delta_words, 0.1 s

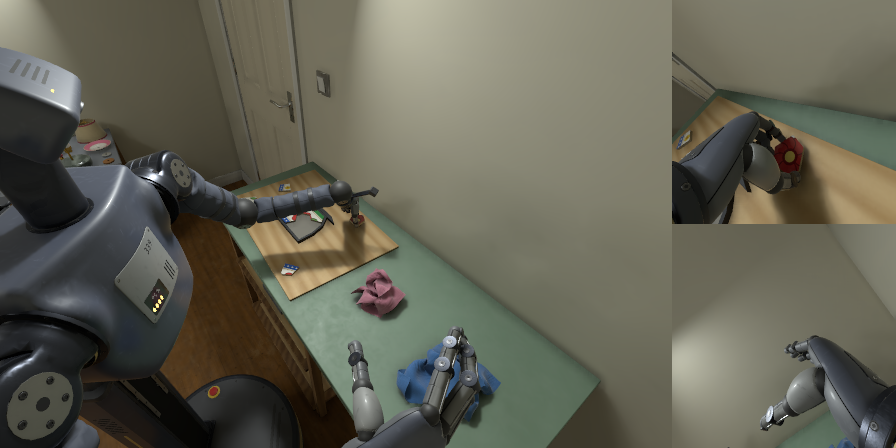R 63 339 183, 18 5 98, 90 -41 -14, 96, tips 15 -12 123, 21 106 124, 4 106 125, -13 107 122, -28 104 102. L 51 772 928, 17 98 -2, -8 0 -100, 33, tips 15 -13 125, 15 -79 126, 6 -44 68, -10 -41 60, -21 -40 55. Camera 1594, -2 65 76, 100 3 0

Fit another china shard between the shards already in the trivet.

R right 0 tipaway 0 L left 3 up 18 cw 2 close 15t500496499i500505500m500500500r500500500l500500500
